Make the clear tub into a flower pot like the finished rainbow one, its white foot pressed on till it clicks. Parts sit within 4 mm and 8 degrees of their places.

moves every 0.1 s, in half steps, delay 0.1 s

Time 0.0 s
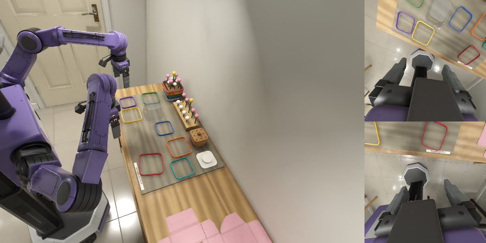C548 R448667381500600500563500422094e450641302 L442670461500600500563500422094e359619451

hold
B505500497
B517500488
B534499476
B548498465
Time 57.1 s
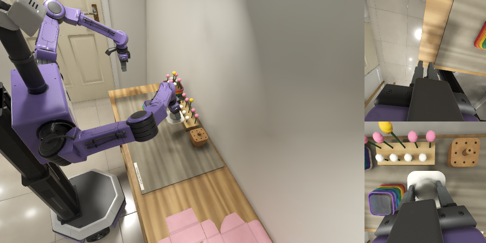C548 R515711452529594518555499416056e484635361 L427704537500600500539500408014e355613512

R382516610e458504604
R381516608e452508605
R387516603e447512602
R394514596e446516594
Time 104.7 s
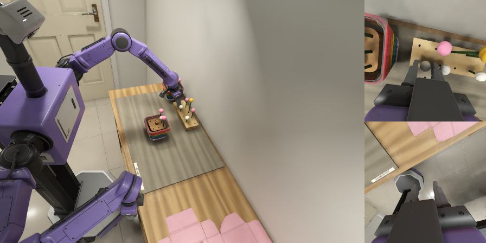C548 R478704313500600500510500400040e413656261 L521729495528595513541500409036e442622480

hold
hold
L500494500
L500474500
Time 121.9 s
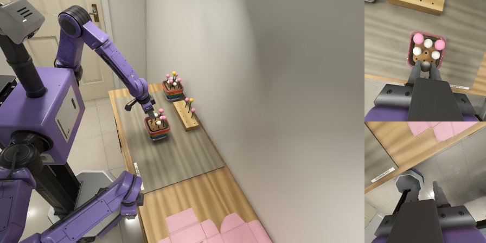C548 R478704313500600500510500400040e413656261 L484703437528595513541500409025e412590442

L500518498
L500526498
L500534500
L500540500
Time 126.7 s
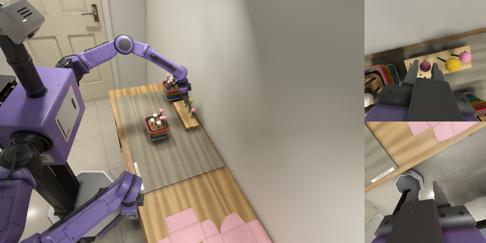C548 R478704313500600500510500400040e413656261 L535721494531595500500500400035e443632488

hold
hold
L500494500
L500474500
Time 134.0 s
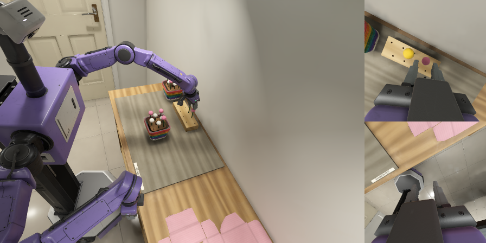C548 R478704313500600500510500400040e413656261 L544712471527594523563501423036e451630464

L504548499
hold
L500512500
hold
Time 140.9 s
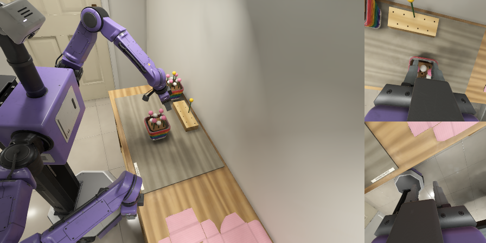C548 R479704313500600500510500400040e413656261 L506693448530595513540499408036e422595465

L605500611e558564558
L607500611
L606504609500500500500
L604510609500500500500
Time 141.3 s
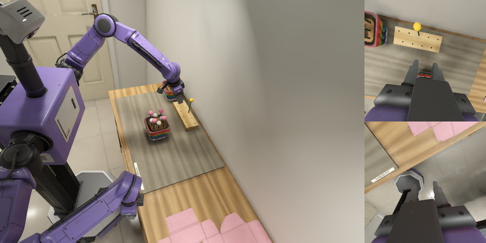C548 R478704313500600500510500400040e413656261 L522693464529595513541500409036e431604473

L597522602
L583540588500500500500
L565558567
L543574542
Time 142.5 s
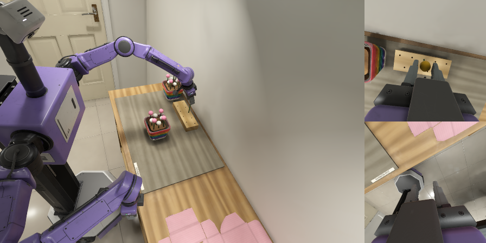C548 R478704313500600500510500400040e413656261 L540711483528595513541500409036e446629478

L500500500500500500486
hold
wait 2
L500492500500500500497
L500470500
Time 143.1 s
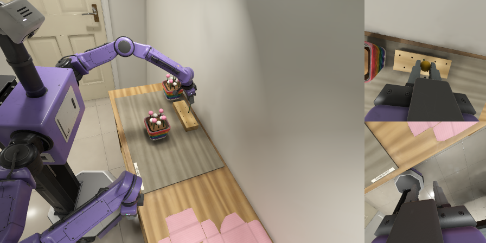C548 R478704313500600500510500400040e413656261 L540711483528595512541500409025e446629478

L500440500e487478506
L500404500e481466507
L489382492
L470374474
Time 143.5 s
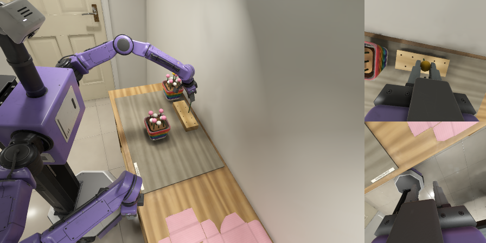C548 R478704313500600500510500400040e413656261 L540705483528595512540500409025e445626478

L444382452
L420396430
L406410416
L396418409e415406485
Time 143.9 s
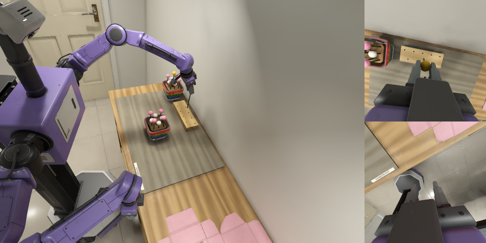C548 R479704313500600500510500400040e413656261 L535687478529595512541500409025e438614478

L392422408e412414484
L392424406e412422480
L392424406e411430476
L392424404e410436472
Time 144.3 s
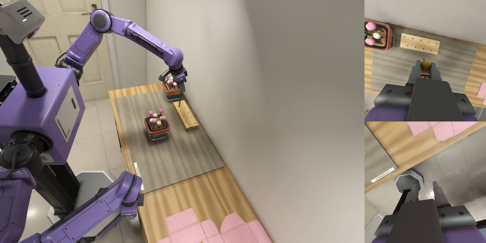C548 R478704313500600500510500400040e413656261 L520675465529595513541500409025e425600476

L390434404e412444469
L389456402e416452469
L394494407
L410540421
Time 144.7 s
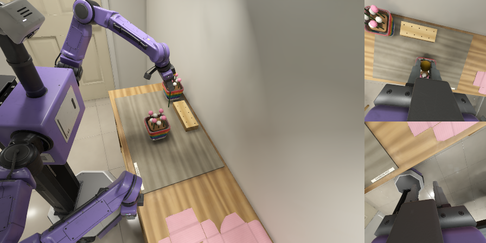C548 R478704313500600500510500400040e413656261 L504665451529595513540500409025e411591472

L434574442
L460584464
L479574483
L491548493
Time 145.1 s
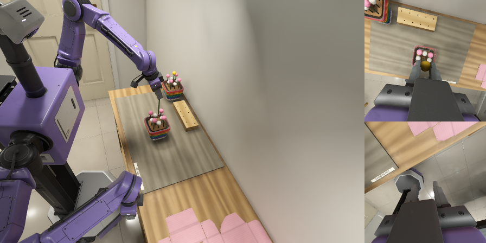C548 R478704312500600500510500400040e413656261 L492672440529595513541500409025e406588467

hold
hold
hold
hold
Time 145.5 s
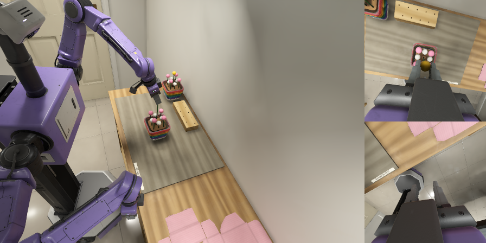C548 R478704313500600500510500400040e413656261 L491678440528595512541500409025e407588466

hold
L500518500500500498500
L500534500501500496500e511504494
L500546500
L500546500
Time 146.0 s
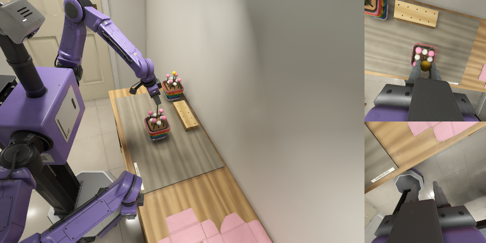C548 R478704313500600500510500400040e413656261 L491678440529595512541500409025e408588465

L500550500
L500556500
L498562500
L498564500
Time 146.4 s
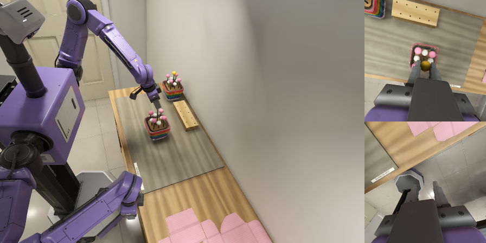C548 R478704313500600500510500400040e413656261 L491687439530594513541500409025e411589463

L500554500
L500544500
L500528500
hold
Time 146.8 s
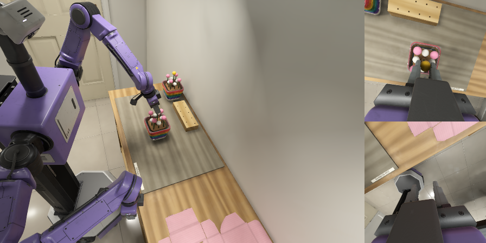C548 R478704313500600500510500400040e413656261 L491695439530594513541500409025e415591460

hold
hold
hold
L500500500500500500511
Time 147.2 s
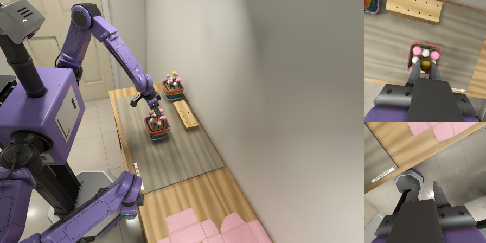C548 R478704313500600500510500400040e413656261 L491697439530594513541500409025e416591459

hold
hold
hold
L498496500
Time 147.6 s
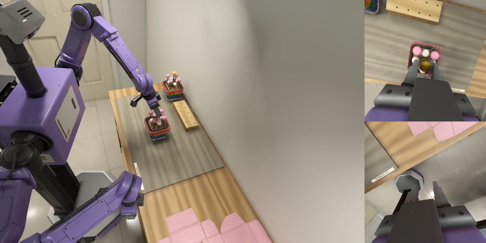C548 R478704313500600500510500400040e413656261 L491697439530594513541500409036e416591459

L498480500
L496458501
L493428505e459486535
L486408514e444482545
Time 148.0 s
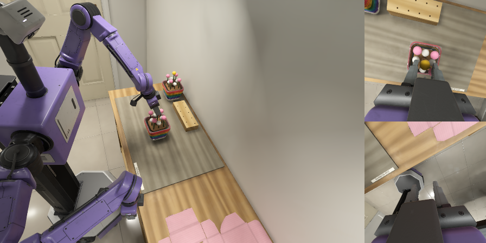C548 R478704313500600500510500400040e413656261 L491696439530594513541500409036e415590460

L468410538e427482560
L448428565e420494598
L434448581e428528655
L429460588e439570702
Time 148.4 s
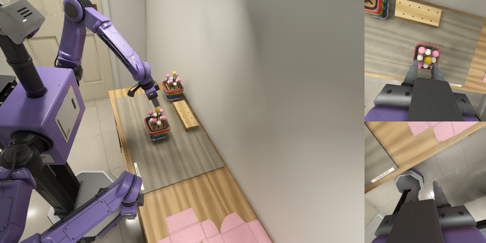C548 R478704312500600500510500400040e413656261 L487683443530594513541499409036e406588468

L440470580e453594700
L452476570e463598664
L471484547e479576607
L484492525
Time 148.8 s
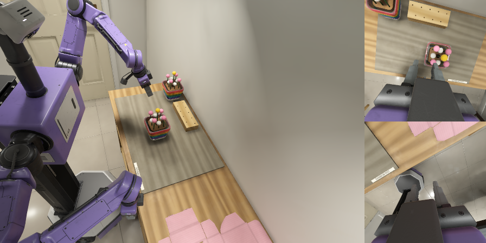C548 R478704313500600500510500400040e413656261 L478677456530595512540499408036e397598496

hold
hold
hold
hold
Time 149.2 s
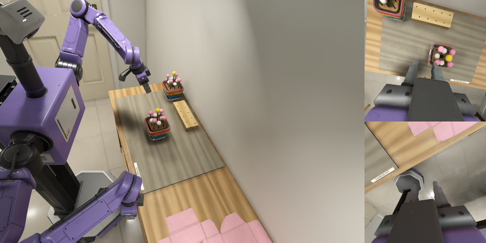C548 R478704312500600500510500400040e413656261 L476676459530594513541499409036e396604503

hold
hold
hold
hold
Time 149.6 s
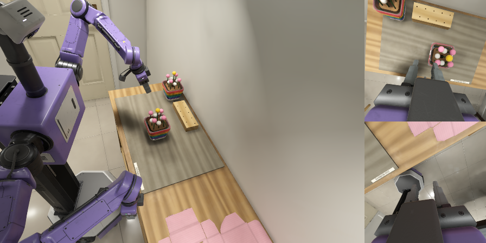C548 R478704313500600500510500400040e413656261 L476676459530594513541500409036e396604503

hold
hold
hold
hold
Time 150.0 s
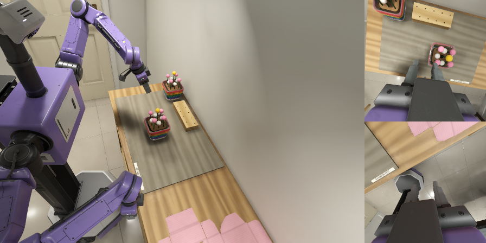C548 R478704313500600500510500400040e413656261 L476676459530594513541500409036e396604503

hold
hold
hold
hold
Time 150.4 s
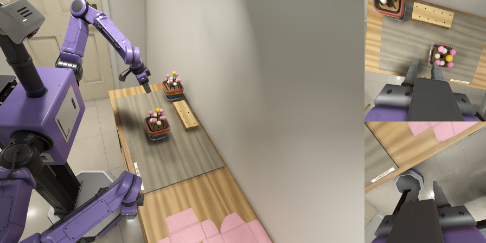C548 R478704313500600500510500400040e413656261 L476676459530594513541500409036e396604503

done
